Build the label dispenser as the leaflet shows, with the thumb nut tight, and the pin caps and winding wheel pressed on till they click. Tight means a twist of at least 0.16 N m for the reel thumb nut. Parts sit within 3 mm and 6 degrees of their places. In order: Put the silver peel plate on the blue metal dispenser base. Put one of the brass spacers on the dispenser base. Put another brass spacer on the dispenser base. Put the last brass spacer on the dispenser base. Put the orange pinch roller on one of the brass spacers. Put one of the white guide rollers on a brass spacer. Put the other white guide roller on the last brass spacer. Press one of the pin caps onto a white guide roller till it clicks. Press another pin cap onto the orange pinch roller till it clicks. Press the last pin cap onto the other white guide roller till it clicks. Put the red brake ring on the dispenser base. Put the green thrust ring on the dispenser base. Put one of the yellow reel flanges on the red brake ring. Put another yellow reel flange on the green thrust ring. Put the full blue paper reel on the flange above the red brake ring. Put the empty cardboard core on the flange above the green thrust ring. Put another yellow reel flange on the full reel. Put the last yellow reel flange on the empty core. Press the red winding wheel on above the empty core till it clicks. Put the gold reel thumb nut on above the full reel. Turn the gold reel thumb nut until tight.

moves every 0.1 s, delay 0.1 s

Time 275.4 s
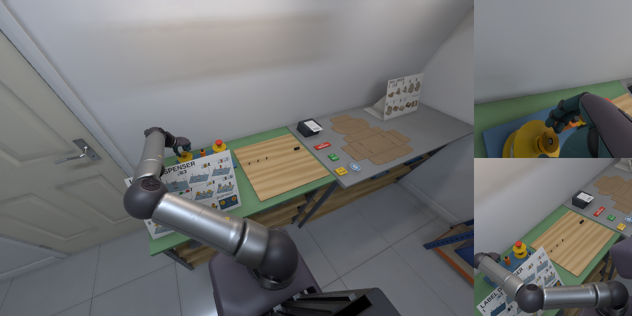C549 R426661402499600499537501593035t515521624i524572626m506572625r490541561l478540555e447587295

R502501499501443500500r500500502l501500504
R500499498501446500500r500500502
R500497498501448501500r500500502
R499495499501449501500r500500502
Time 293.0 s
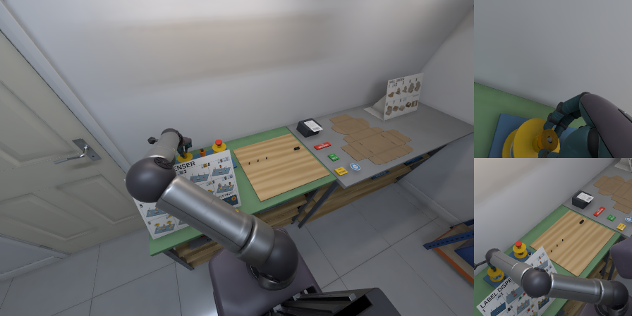C549 R426662402499600499504501600022t516527624i524565625m506564625r490542556l478542551e453576296

R500499499500481499500t500497500i500504500m500504500r500499500
R501500499499460499500t500496500i500506500m500506500
R502500499500450500500t500496500i500505500m500506500r500498503l500499501
R501499499501448501500t500498500i500503500m500504500r500499506l501498505
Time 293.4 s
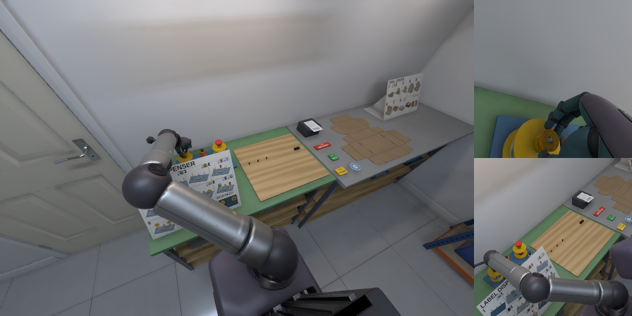C549 R426662402500600499495501600029t515524625i524569625m506568625r490542556l478542551e455574298

R500497499501449501500m500501500l500499504
R499495499501449501500r500500503l500499503e577481563
R499495499501448501500r500500502l501498503
R499495500500444502500r500500502l501499503
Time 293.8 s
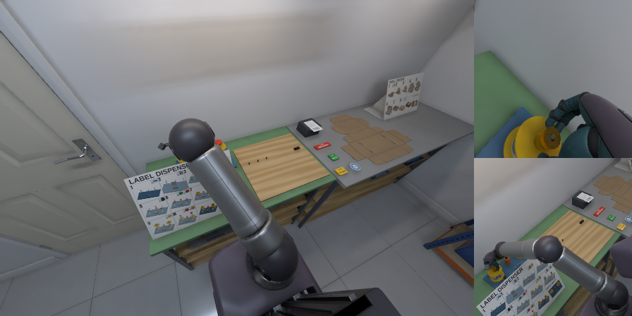C549 R426663401502600499438502579035t515522625i524572625m506572625r490540562l478540555e479560318

R500495501500440502500r500500502
R501496501500437502500r500500502
R502497501499436502500t500504500i499496500m501496500r500500502l500500502
R502498500499440502500t500506500i499495500m501495500
